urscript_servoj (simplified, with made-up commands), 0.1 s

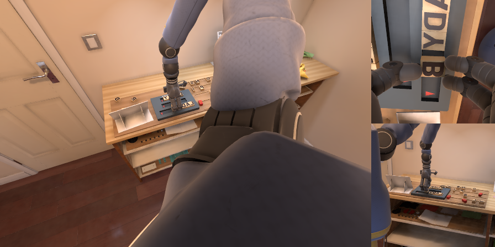R joints -32 131 -17 123 -27 5 -10, 497 -601 59, 0 0 -100, -80 61 -1, 28, tips 0 -26 158, 15 24 160, -15 25 160. Torso joints 739. Base. Head -59 51. Camera 94 -74 709, 32 -54 -78, -86 -52 0
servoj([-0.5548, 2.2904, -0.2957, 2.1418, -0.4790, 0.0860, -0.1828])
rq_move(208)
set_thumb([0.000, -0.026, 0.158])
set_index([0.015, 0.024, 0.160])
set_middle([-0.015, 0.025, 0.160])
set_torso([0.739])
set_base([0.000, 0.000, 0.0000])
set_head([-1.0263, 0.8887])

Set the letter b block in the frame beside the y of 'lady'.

servoj([-0.5699, 2.2829, -0.2895, 2.1379, -0.4754, 0.0759, -0.1809])
rq_move(233)
set_thumb([0.000, -0.024, 0.157])
set_index([0.015, 0.022, 0.159])
set_middle([-0.015, 0.022, 0.160])
set_base([0.000, 0.000, 0.0002])
set_head([-1.0241, 0.8887])
